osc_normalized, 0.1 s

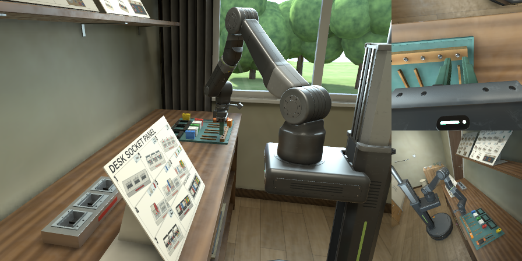R 380 -450 55, 1 0 -100, 0 100 0, 20. Base. Camera 214 969 541, 20 -93 -32, -98 -21 0

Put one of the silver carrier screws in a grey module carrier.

[0.000, 0.000, 0.000, 0.000, 0.000, 0.000, 0.64, 0.000, 0.000, 0.000]
